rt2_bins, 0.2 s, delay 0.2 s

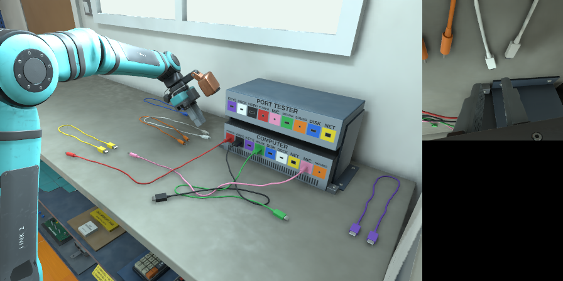R 778 130 63, 17 -57 -81, 96 29 0, 23. Base. Camera 99 -491 465, 68 57 -46, 65 -76 1

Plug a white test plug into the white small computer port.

0 129 126 114 113 123 128 201 128 128 128
